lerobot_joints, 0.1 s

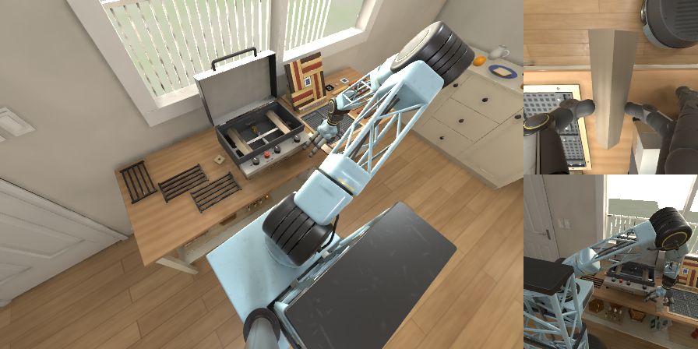R joints 83 55 30 102 -45 35 -110, 384 -584 75, 1 0 -100, 12 99 0, 46, tips 0 -37 160, 30 111 167, 0 32 161, -30 112 167. Torso joints 598. Base. Camera -5 161 955, 42 -32 -85, -60 -80 0
{"j1.pos": 83.4, "j2.pos": 55.4, "j3.pos": 29.9, "j4.pos": 101.8, "j5.pos": -44.6, "j6.pos": 34.6, "j7.pos": -109.5, "grip.pos": 30, "thumb_x.pos": 0.0, "thumb_y.pos": -37.1, "thumb_z.pos": 159.7, "index_x.pos": 30.3, "index_y.pos": 111.5, "index_z.pos": 166.7, "middle_x.pos": 0.0, "middle_y.pos": 32.0, "middle_z.pos": 161.5, "ring_x.pos": -30.3, "ring_y.pos": 112.1, "ring_z.pos": 166.9, "t1.pos": 597.7, "forward.pos": 0.0, "left.pos": 0.0, "turn_left.pos": 0.0}

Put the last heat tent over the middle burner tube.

{"j1.pos": 84.9, "j2.pos": 52.2, "j3.pos": 32.0, "j4.pos": 102.7, "j5.pos": -42.5, "j6.pos": 37.2, "j7.pos": -111.1, "grip.pos": 20, "thumb_x.pos": 0.0, "thumb_y.pos": -27.1, "thumb_z.pos": 155.7, "index_x.pos": 30.3, "index_y.pos": 109.6, "index_z.pos": 168.1, "middle_x.pos": 0.0, "middle_y.pos": 15.0, "middle_z.pos": 154.5, "ring_x.pos": -30.3, "ring_y.pos": 110.4, "ring_z.pos": 168.0, "t1.pos": 597.9, "forward.pos": 0.0, "left.pos": 0.0, "turn_left.pos": 0.0}
